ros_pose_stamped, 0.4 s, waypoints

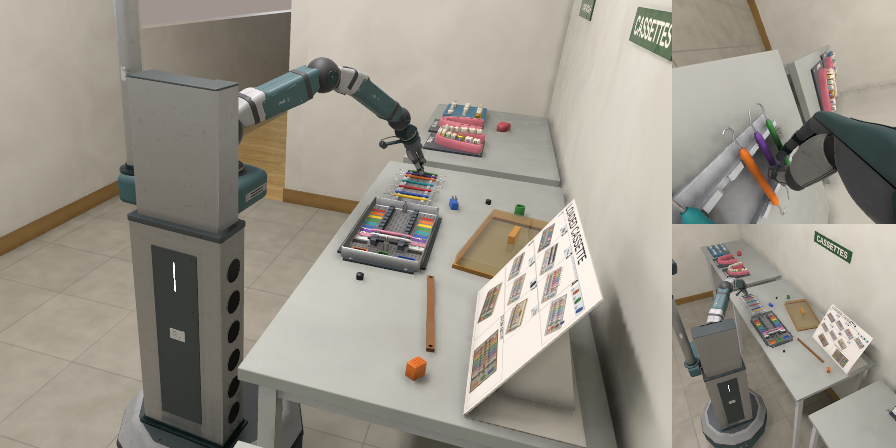R 713 -405 35, -3 -49 -87, 99 8 -8, 3, tips 16 34 124, 15 60 126, 6 44 74. Base. Camera -1170 -777 656, 86 31 -41, 37 -93 7
pose: {position: {x: 0.7135, y: -0.4050, z: 0.0355}, orientation: {x: 0.649, y: 0.718, z: -0.198, w: 0.155}}
gripper: {position: 0.0032}
thumb: {thumb_x: 0.0156, thumb_y: 0.0337, thumb_z: 0.1242}
index: {index_x: 0.0155, index_y: 0.0601, index_z: 0.1256}
middle: {middle_x: 0.0063, middle_y: 0.0438, middle_z: 0.0739}
base: {forward: 0.0000, left: 0.0000, turn_left: 0.000}

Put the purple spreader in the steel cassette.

pose: {position: {x: 0.7140, y: -0.4043, z: 0.0273}, orientation: {x: 0.649, y: 0.718, z: -0.197, w: 0.156}}
gripper: {position: 0.0029}
thumb: {thumb_x: 0.0156, thumb_y: 0.0356, thumb_z: 0.1242}
index: {index_x: 0.0160, index_y: 0.0575, index_z: 0.1256}
middle: {middle_x: 0.0061, middle_y: 0.0438, middle_z: 0.0736}
